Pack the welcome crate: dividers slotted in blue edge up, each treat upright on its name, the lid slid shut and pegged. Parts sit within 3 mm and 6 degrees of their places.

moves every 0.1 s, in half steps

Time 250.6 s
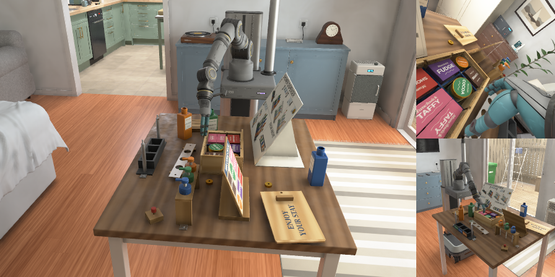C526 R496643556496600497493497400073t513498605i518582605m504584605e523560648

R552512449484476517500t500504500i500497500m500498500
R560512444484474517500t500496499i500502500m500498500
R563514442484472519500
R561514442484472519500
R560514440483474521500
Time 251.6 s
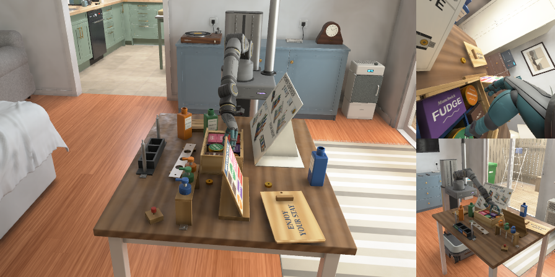C526 R517649534477594474529481406074t513497604i518583606m504583605e527576640

R508534492497496503500
R499530498
R498524501
R492518502
R492506502
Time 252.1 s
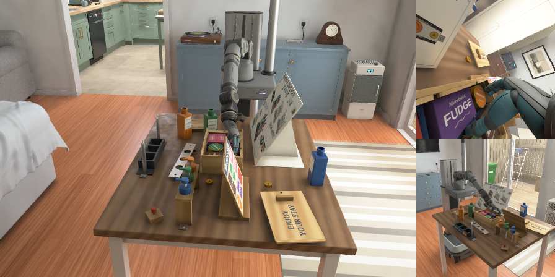C526 R518655533476593472531480407074t513497604i518583606m504583605e526581639

R494498502
R498492501
R500482500t500499500
R501470502
R501456502
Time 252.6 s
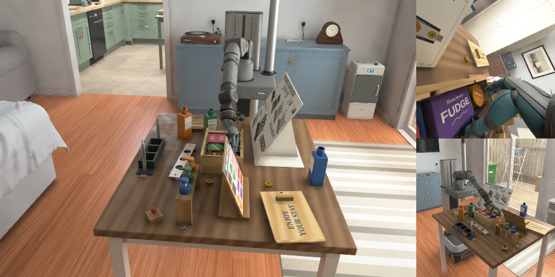C526 R517653533476593472531480407074t513496604i518583606m504583605e526579639

R498442501
R498442501
R498450501
R500466500
hold
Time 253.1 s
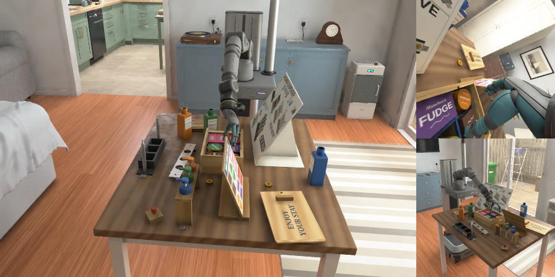C526 R517643533476593472531480407075t513496604i518583606m504583605e527573641

hold
hold
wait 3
R502504499501514496500m500501500
R504510499500530492500
R508514498501546487500
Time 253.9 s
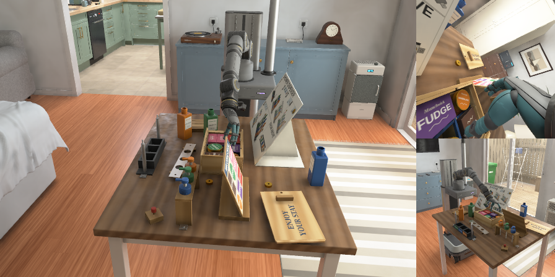C526 R518643533476594474525480405075t513496604i518583606m504583605e530572641

R508514498500558485500
R509514495498564486500
R511512495499566488500
R512516492497564490500
R515522494498558492500
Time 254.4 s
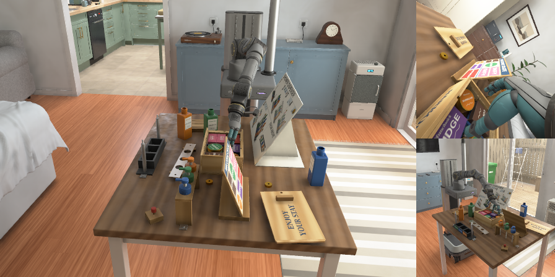C526 R519647533477596485481480404075t513495604i518583606m504583605e551582638

R512530497497540497500
R506530500498522499500
R500522500
R498514501
R498508501
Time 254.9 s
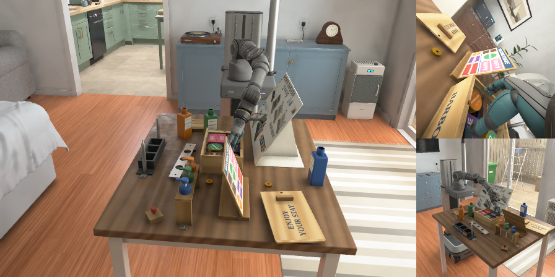C526 R521652532476596488464479409075t512495604i518583606m504583605e554592638

R498510501
R496510501
R494512502
R493512504
R493512506t502501501
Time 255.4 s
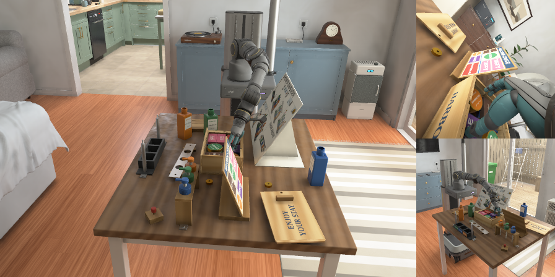C526 R521652532476596488464480409075t512495604i518583606m504583605e554593637

R491510506
R491510506t502500500
R489510507
R489512507t501498499
R489512507
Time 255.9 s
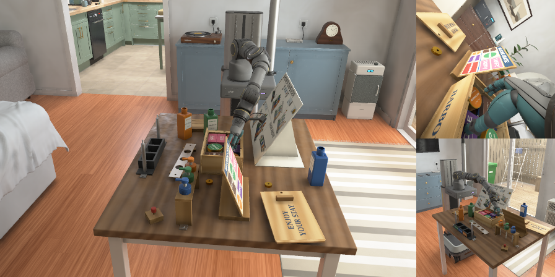C526 R520652533476596488464480409073t515498605i518583606m504583605e555591638

R489512507t499497499
R489512507t497496499
R490512509
R490512509t495495499
R489512507
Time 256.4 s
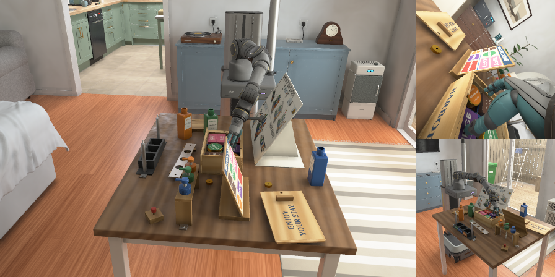C526 R519652535477596488464480409074t514496605i518583606m504583605e556590638

R491510506t496496499
R491508505
R493506504
R495502503t499499500
R496500501
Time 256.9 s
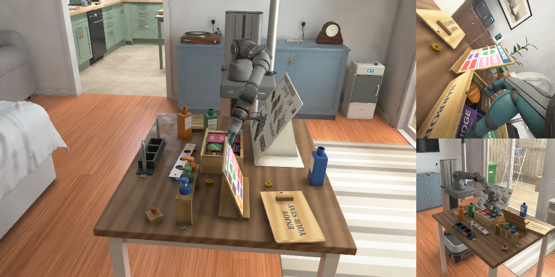C526 R518652535476596488464480409078t511493604i518583606m504583605e556589638

R498498501t501501501
R498492501
R498484501t501502501
R498468501t501502500
R498454501t501502500
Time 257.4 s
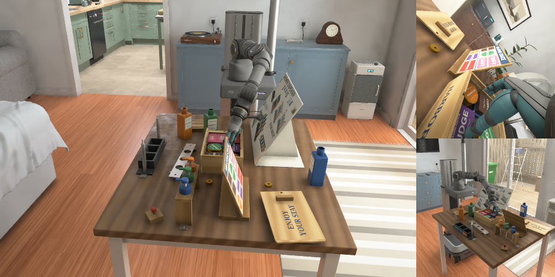C526 R518650535476596488464479409077t512494604i518583606m504583605e557587638

R498448501
R500452500
R498468501
hold
hold
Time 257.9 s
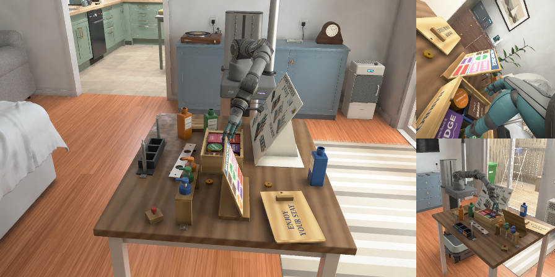C526 R518642535476596488464479409075t512496604i518583606m504583605e557582639

hold
hold
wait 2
R499476502m500499500
R496450507496502499500
R485422523482508496500
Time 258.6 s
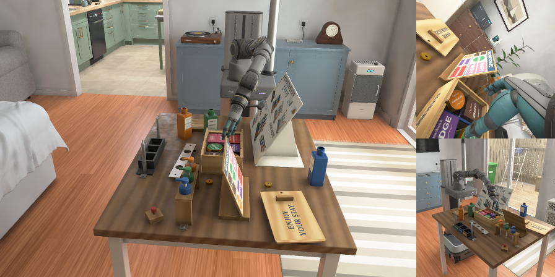C526 R518638536476596487464478409075t512496604i518583606m504583605e558580640

R472414543469514494500
R455434570459524486500
R442464592455530481500
R432488608465538472500
R428500611481540468500
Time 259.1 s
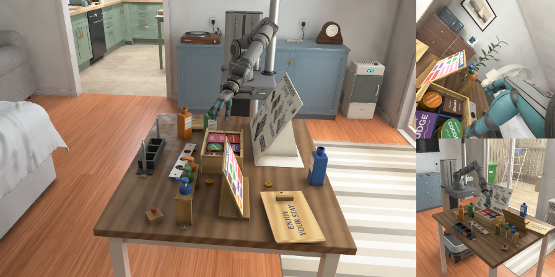C526 R509627551483592465445462426074t512496604i518583606m504583605e562561649

R439502595494536469500
R451502571501528475500
R470500541504518484500
R485500521
hold
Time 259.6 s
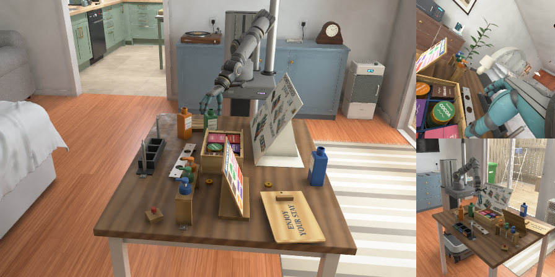C526 R501627562490594467429470436074t512496604i518583606m504583605e559553654

hold
hold
hold
B497503500
B488511501
B477519503
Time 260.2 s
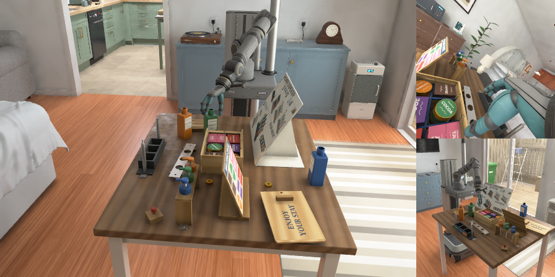C526 R504628564491594467429471436074t512496604i518583606m504583605e561553655

B472523504
B477520503
B488511501
hold
hold
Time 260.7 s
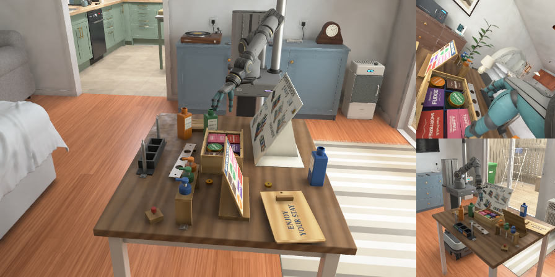C526 R513627572490594467429470436074t512496604i518583606m504583605e570553664

hold
hold
hold
hold
R491500513505506497500
R483500529511514493500
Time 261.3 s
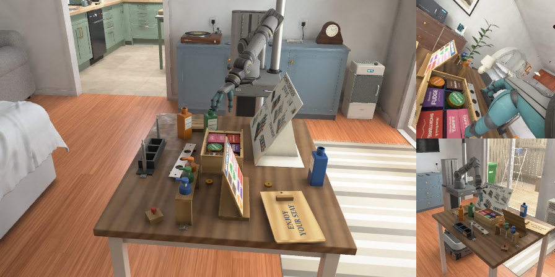C526 R512627572491594468429471436074t512496604i518583606m504583605e570553663

R470498551519526487500
R462498568526534483500
R456498578530540482500
R453500583533542483500
R454514578532540488500
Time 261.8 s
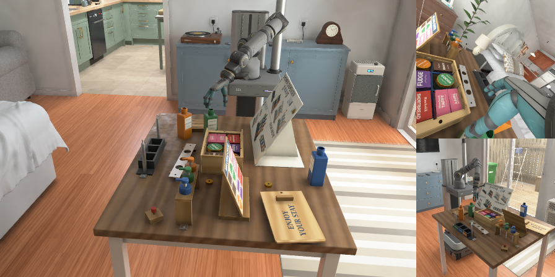C526 R506628586496599485414489450074t512496604i518583606m504582605e577557663

R461532570530536490500
R472546551521526492500
R483548529514516496500
R493534512
R497518503502502499500
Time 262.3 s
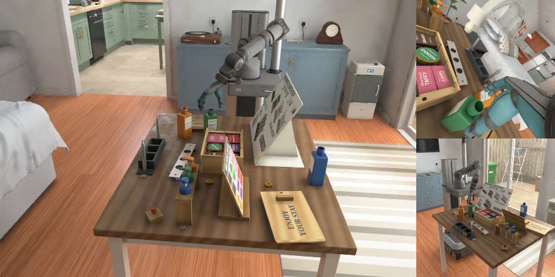C526 R501635596500600500406500466074t512496604i518583606m504582605e577562660

hold
hold
hold
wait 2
R499514498
R499528498
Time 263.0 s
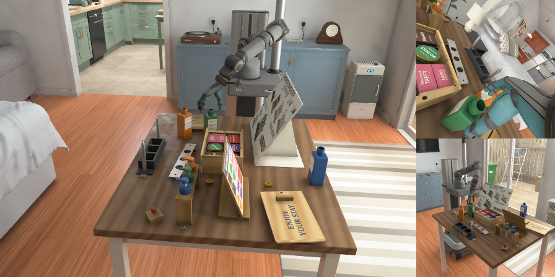C526 R501637596500600500406500466074t512496604i518583606m504582605e577563659

R499540498
R499542498
R499540498
R500536500
R500524500
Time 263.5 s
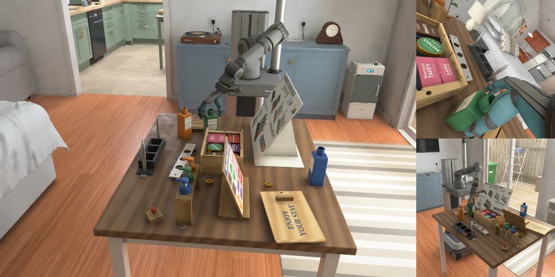C526 R501645596500600500406500466074t512496604i518583606m504582605e576566657

hold
R498504501
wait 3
Rt500503500i500499500m500497500
Rt500505500i500496500m500495500
Rt500505500
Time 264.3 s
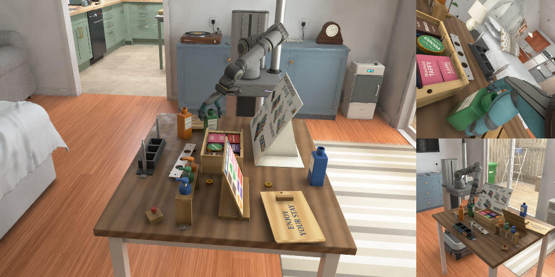C526 R501646596500600500406500466070t513498605i518581606m504580605e576567657

Rt500505500i500497500m500495500
Rt500505500i500497500m500495500
Rt500505500m500495500
Rt500505500i500497500m500495500
Rt500504500i500497500m500495500
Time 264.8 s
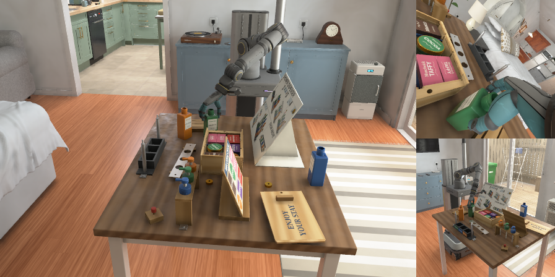C526 R501646596500600500406500466056t513506605i518576606m504573605e576567657

Rt500504500m500495500
Rt500504500i500497500m500495500
Rt500499500m499500500
Ri500497500m500501500
Ri500497500
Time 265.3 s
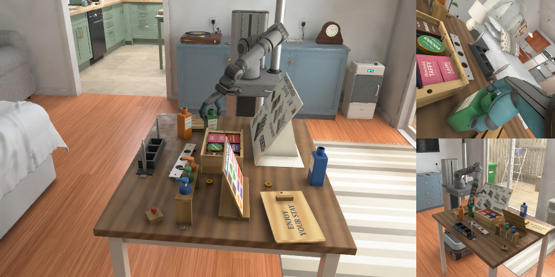C526 R501646596500600500406500466052t513507605i518572606m503570606e576567657

hold
Ri500497500
Ri500497500
Ri500496500
Rt500504500i500499500m500499500
Rt501511499i500496499m500496499
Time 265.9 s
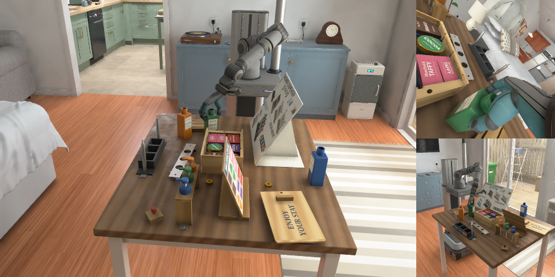C526 R501646596500600500406500466051t513506605i518569606m504570606e576567657

Rt501517499i500492499m500494499
Rt501517499i500490499
Rt501517498i499488499m500493499
Rm500492499
hold
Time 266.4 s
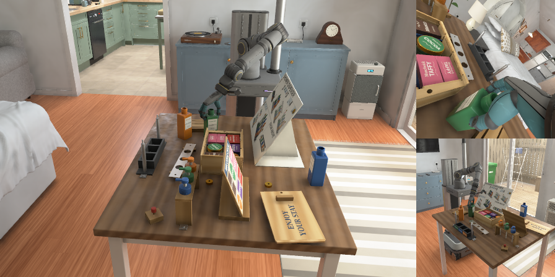C526 R501646596500600500406500466047t513509605i517568606m504569605e576567657

Rm500493499
Ri500490499
hold
hold
Rt500518498
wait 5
R498490499
R495484497500502500500
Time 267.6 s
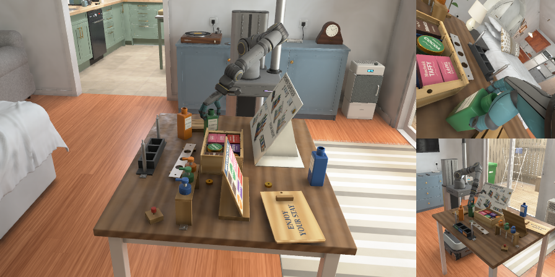C526 R501646596500600500406500466047t513509605i518568606m503568605e576567657

R485484491
R474490486
R461496479
R457498476
R454498473
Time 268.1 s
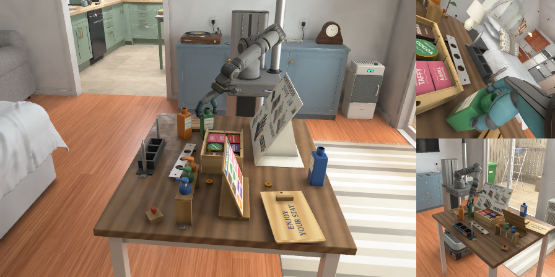C526 R496644593500600500406500467047t513509605i518568606m503568605e572568655

R452498473
R454500475
R457500476
R461500479
R469498483
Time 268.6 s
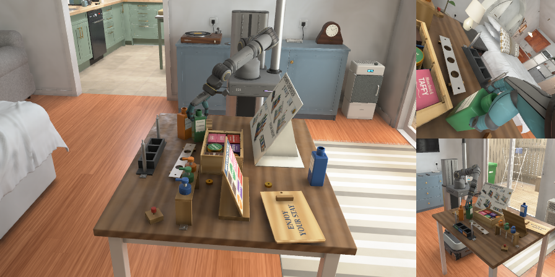C526 R487644588500600500406500466047t513509605i518568606m503568605e564571651

R479498491
hold
R496500499
hold
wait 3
R500506500
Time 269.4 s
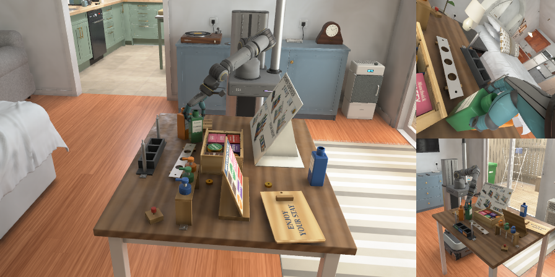C526 R484644586500600500406500466047t513509605i518568606m503568605e561572650

R500512500
R500514500
hold
hold
hold
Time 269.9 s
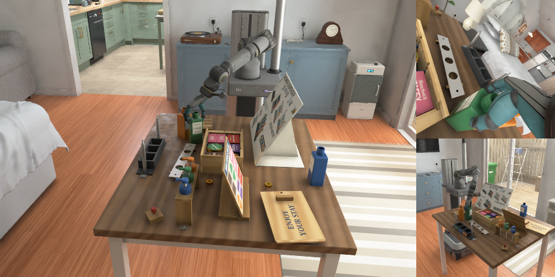C526 R484646586500600500406500466047t513509605i518568606m503568605e561573650

hold
Rt501509500i500495500m500497500
Rt501500500i500499500m500499500
Rt500499500i500501500m500501500
Rt500499500i500502500m500502500
Rt499499500i500502500m500503500
Rt500498500i500503500m500503500
Rt500493500i500508500m500508500
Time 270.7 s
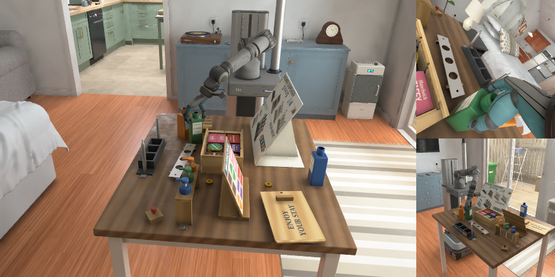C526 R484646586500600500406500466053t513506605i518571606m503572606e561573650

Rt500490500i500511500m500511500
hold
hold
hold
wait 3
R498490501
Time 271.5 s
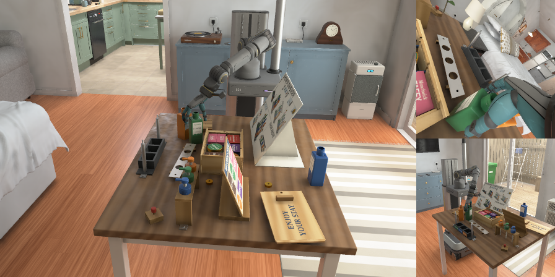C526 R484646586500600500406500466074t513496605i518582606m503582606e561573650

R498474501
R498456501
R500444500e506480509
R500444500e506480509
R500450500e506484507
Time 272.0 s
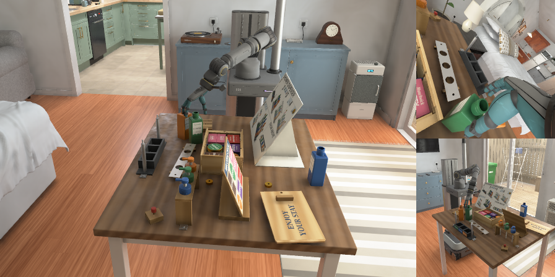C526 R484637586500600500406500466074t513496605i518582606m503582606e562570651

R498464501
R498478501
hold
hold
hold
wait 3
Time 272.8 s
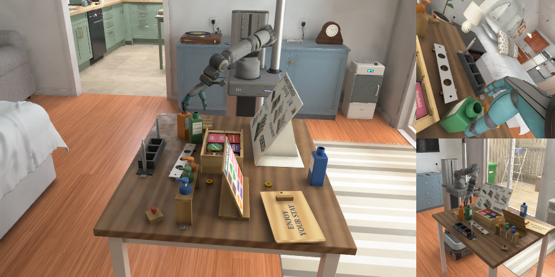C526 R484633586500600500406500466074t513496605i518582606m503582606e562568652

R501490502489498507500t500505500i500496500m500495500
R502478501476498512500t500510500i500490500m500490500
R507454502460500521500t500511500i500490500m500489500
R507434504451500525500t500510500i500491500m500489500
R507424504458500521500t500510500i500490500m500489500
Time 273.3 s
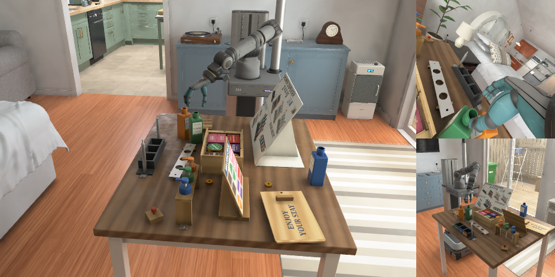C526 R485626586489597479407482468049t513508605i518570606m503569606e568563656

R505426505471500514500t500509500i500491500m500495500
R502448501t500502499i500496499m500495499
R502472499495500503500t500503499i500498499
Rt500502499i500496499
Rt501514498i500489498m500495499
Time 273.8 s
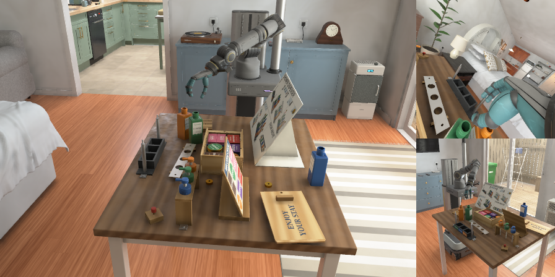C526 R485617586484594470408475470034t513516604i518561605m503563605e572558660

Rt500501500i500499500m500499500
Ri500504501m500501501
Ri500506501m500502501 B498503500
B494513500
B487527500
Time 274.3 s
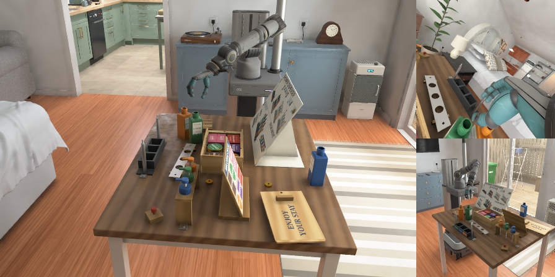C526 R488618587484594470408475470033t513516604i518562605m503562605e574558661

B480540500
B475549501
B473554501
B474557500
B477551500
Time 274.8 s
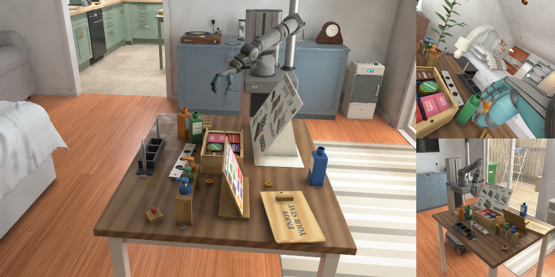C526 R516617597484594470408474469034t513516604i518563605m503562605e603559671

B481539500
B487524500
B494510500
B499504497
B501505491
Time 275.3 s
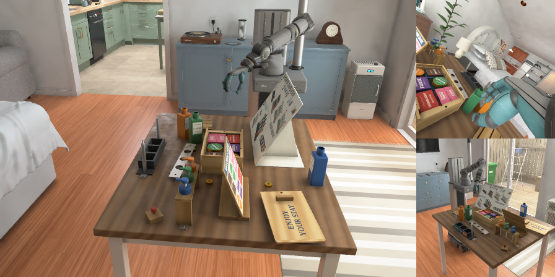C526 R523617601484594470408475470034t513516604i518563605m503562605e615559676

B501513483
B500520476
B500526469
B501532462
B502538455
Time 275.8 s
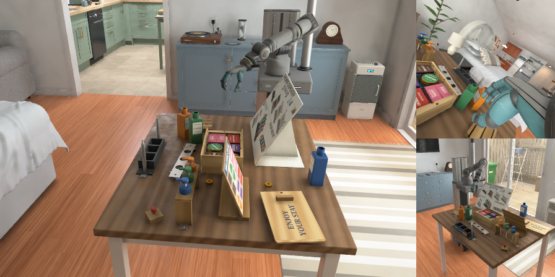C526 R522617607481594472405475480034t513516604i518563605m503562605e620559673

B502543449
B502547444
B503551438
B504556433
B504560428
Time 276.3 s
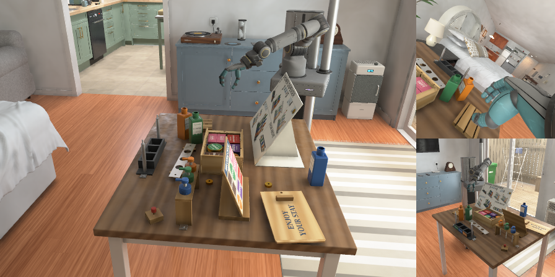C526 R520617620475594476403475500034t513516604i518563605m503562605e629559663

B504564424
B505567420
B506572414
B505572414
B505572413
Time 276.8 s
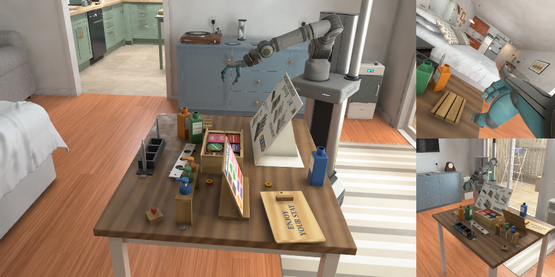C526 R522617638470594485408475529034t513516604i518563605m503562605e638557649

B506573412
B507574411
B506575410
B505576410
B507574411
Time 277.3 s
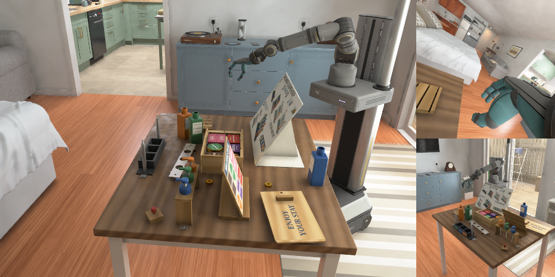C526 R530617655466594495421475556034t513516604i518563605m503562605e641558630

B507572413
B507570415
B506568418
B505566421
B504562425
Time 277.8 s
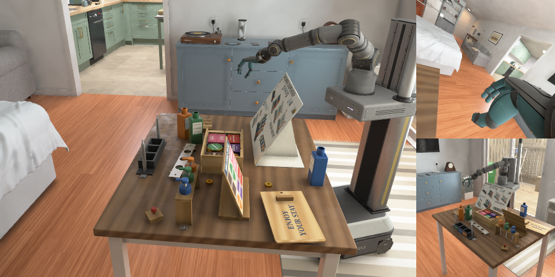C526 R542617668466594505441475577034t513516604i518563605m503562605e641558612

B504559429
B504555434
B503551439
B503546445
B502541451
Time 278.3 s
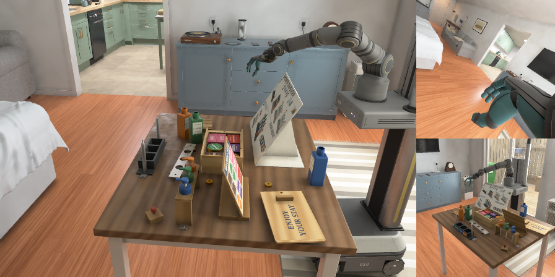C526 R553617675468594512459475588034t513516604i518563605m503562605e637558599

B501536457
B501530463
B501525470
B501519478
B500513485
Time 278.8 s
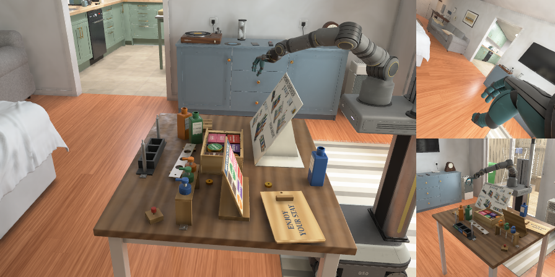C526 R559617677470594516469475592034t513516604i518563605m503562605e633558592

B500506492
B501505497
B504513500
B508526500
B513540500
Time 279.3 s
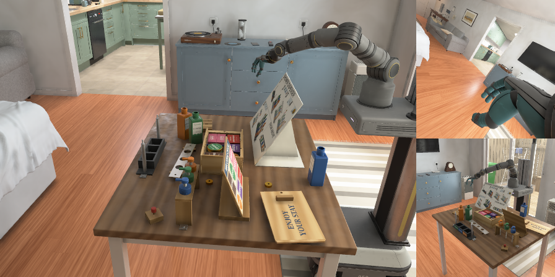C526 R557617672470594516470475592034t513516604i518563605m503562605e631558586

B516550500
B519558500
B520562499
B520563499
B519560500
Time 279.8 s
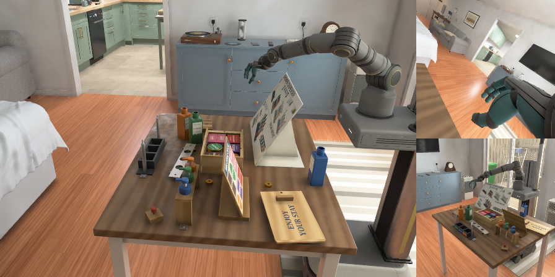C526 R544617643470594516470475592034t513516604i518563605m503562605e619558559

B518555500
B515546500
B511535499
B507522500
hold
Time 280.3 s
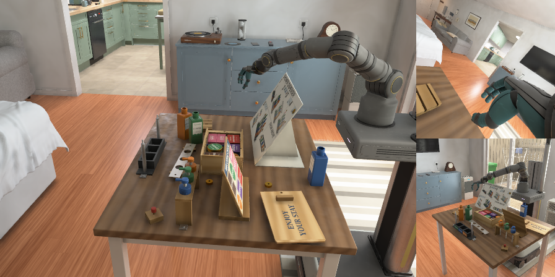C526 R536617624470594516470475592034t513516604i518563605m503562605e610558538

hold
hold
hold
hold
hold
